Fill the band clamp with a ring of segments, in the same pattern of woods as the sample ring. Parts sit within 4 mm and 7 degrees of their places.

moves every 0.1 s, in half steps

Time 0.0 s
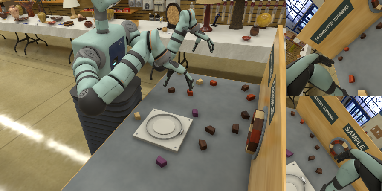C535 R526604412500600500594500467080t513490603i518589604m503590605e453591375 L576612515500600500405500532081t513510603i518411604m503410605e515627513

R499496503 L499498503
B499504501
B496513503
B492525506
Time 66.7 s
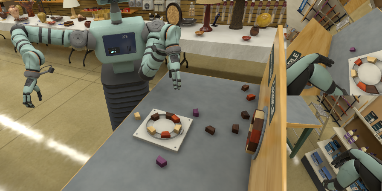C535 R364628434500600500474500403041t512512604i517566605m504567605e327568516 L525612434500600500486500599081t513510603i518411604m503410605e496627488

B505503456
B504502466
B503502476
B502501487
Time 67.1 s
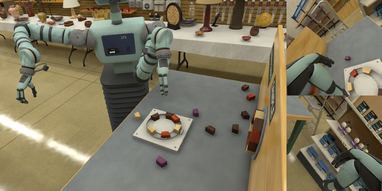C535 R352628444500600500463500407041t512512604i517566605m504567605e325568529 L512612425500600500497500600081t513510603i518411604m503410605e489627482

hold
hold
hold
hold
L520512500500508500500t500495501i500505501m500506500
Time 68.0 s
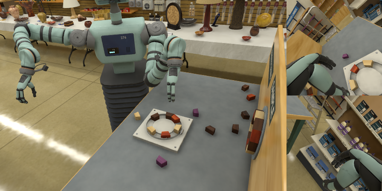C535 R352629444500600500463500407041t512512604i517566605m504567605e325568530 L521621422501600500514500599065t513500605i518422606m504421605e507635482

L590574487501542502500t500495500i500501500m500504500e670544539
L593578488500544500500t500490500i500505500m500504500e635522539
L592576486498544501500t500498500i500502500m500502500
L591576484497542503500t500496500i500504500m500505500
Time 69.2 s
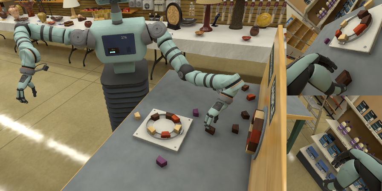C535 R352628444499600500463500407041t512512604i517566605m504567605e325568530 L566659414500600500577500564042t513488604i518434606m504433605e549630487

hold
L501498502
hold
L500506500t500494500i500506500m500505500
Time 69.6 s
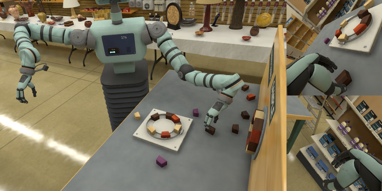C535 R352628444500600500463500407041t512512604i517566605m504567605e325568530 L566659414500600500577500564042t513488604i518434606m504433605e549630487

L499522498t500488500i500511500m500511500
L500528500t500488500i500513500m500512500
L501520502t500498500i500502500m500501500
L499510503t500492498i500506498m500502499
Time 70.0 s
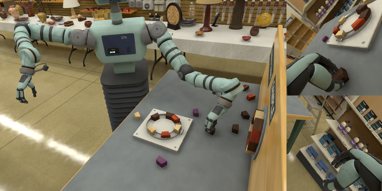C535 R352628444500600500463500407041t512512604i517566605m504567605e325568530 L566664414500600500577500564023t513479605i518444606m504443605e549631488

Lt501485495i500510496m500504498
Lt502478493i499515495m500508498
Lt502480494
hold
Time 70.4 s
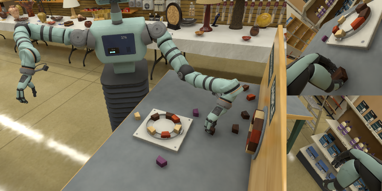C535 R352628444500600500463500407041t512512604i517566605m504567605e325568530 L566665414500600500577500564020t513477604i518445605m503443605e549631488

hold
L501490502
L501476502
L485460505500504500500
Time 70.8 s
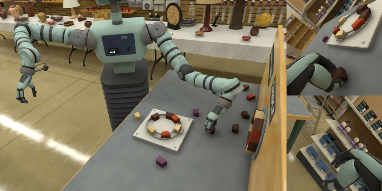C535 R352628444500600500463500407041t512512604i517566605m504567605e325568530 L566664414500600500577500564020t513476604i517445605m503444605e549631488

L459448507500512500500
L431446511501518502500e463508486
L404450516501526502500
L390462518500530500500e466518497
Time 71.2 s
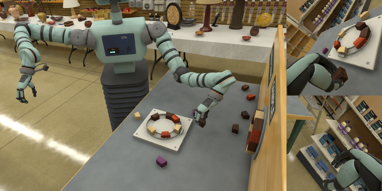C535 R352628444499600500463500407041t512512604i517566605m504567605e325568530 L551653415500600500585500553020t513476604i517445605m503444605e542633486

L388482519500532500500e484518509
L388496519501532502500e488516507
L388498519502532504500e486510502
L388498519502532504500e481506497
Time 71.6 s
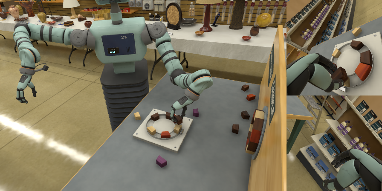C535 R352628444500600500463500407041t512512604i517566605m504567605e325568530 L529651418501600499594499534020t513476604i517445605m503444605e538637487

L387498517501530502500
L394498516501528502500
L407498517501526502500
L428500514501522502500e461500491
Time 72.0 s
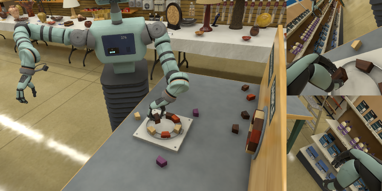C535 R352628444500600500463500407041t512512604i517566605m504567605e325568530 L503651421501600500599499510020t513476604i517445605m503444605e531638486

L451504508501514502500
L472504506501508502500
hold
hold
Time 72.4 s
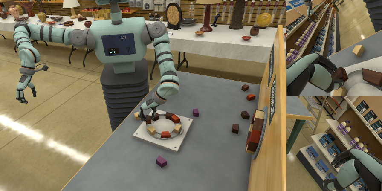C535 R352628444500600500463500407041t512512604i517566605m504567605e325568530 L495652422500600501600500502020t513476604i517445605m503444605e527638485

L503498503
hold
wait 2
L503494503
hold
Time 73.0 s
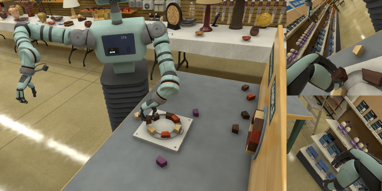C535 R352628444500600500463500407041t512512604i517566605m504567605e325568530 L495652422500600501600500503020t513476604i517445605m503444605e527638485

hold
hold
L502516504
L503536503497498499500
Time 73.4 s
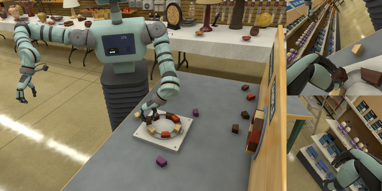C535 R352628444500600500463500407041t512512604i517566605m504567605e325568530 L495653422500600501600500503020t513476604i517445605m503444605e527639485

L505534502e499514512
L503524501e505506507
L500518500
L500512500
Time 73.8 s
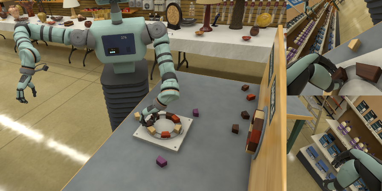C535 R352628444500600500463500407041t512512604i517566605m504567605e325568530 L496660422501600500600500504020t513476604i517445605m503444605e526641487

L501504502
hold
hold
Lt501490498i500507499m500503499
Lt501500500i500501500m500501500
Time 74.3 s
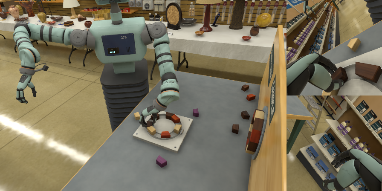C535 R352628444500600500463500407041t512512604i517566605m504567605e325568530 L495661422500600500600500504021t513477604i517444605m503443605e526641488

Lt500501500i500499500m500499500
Lt500501500i500498500m500498500
Lt500501500i500498500m500497500
Lt500502500i500497500m500497500
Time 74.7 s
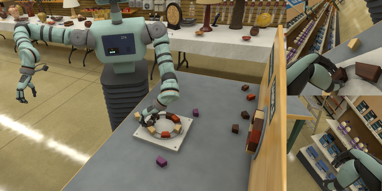C535 R352628444500600500463500407041t512512604i517566605m504567605e325568530 L495661422500600500600500504025t513479605i517442605m503441605e526641488

Lt500509500i500492500m500492500
hold
Li500494500
hold
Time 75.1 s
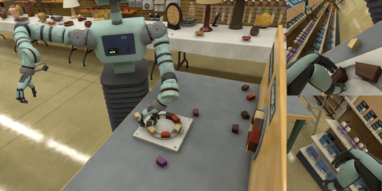C535 R352628444500600500463500407041t512512604i517566605m504567605e325568530 L495661422500600500600500504041t513488605i517434605m503434605e526641488

hold
hold
L503486501
L503466501
L501446502
